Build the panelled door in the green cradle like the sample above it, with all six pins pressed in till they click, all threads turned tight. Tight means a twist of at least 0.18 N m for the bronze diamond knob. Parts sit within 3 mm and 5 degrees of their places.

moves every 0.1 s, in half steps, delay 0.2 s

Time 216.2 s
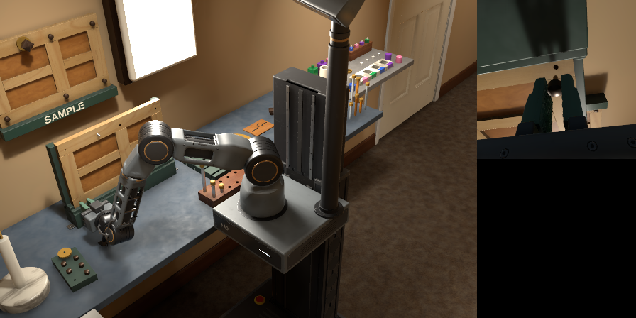C534 R361764582429500570430500429014e435689554

R483500516
R492500508
hold
hold
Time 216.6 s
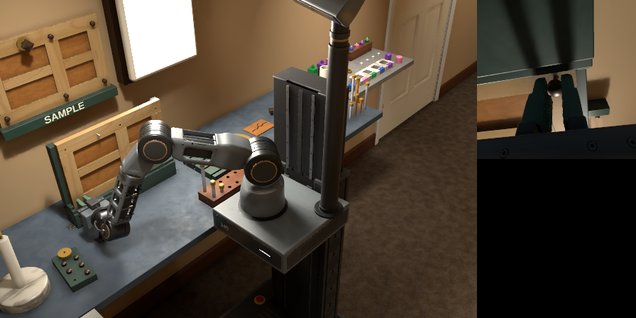C534 R358765586429501570430501429014e434690556

R493498508
R488498513
R485500516
R487500515
R483498516
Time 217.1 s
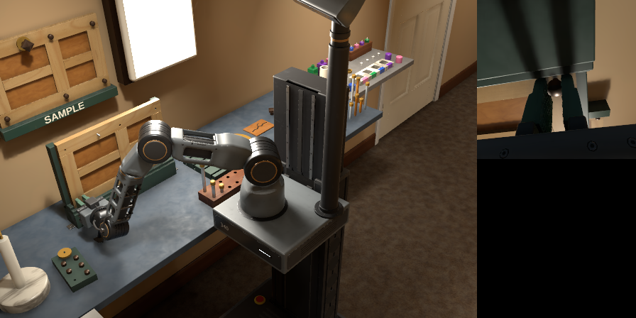C534 R356765587429501570430501429014e434690557

R480498521
R485500518
hold
hold
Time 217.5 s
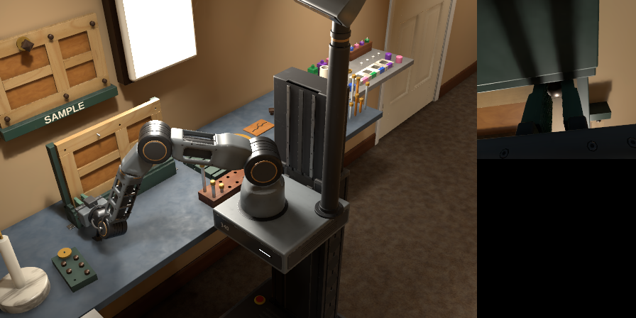C534 R356765588429501570430501429014e434691558

R492498510
R499498504500500500511
R501498504
R501498504
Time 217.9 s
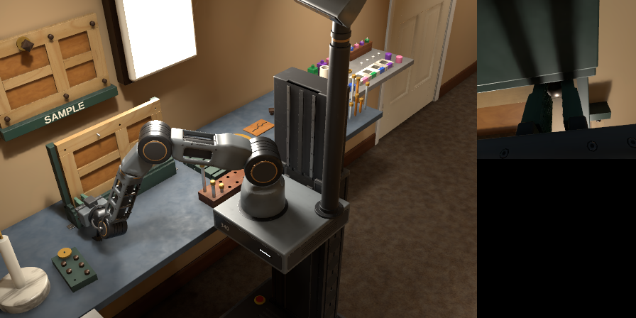C534 R356765588429501570430501429014e434691558

R500500502
hold
hold
hold
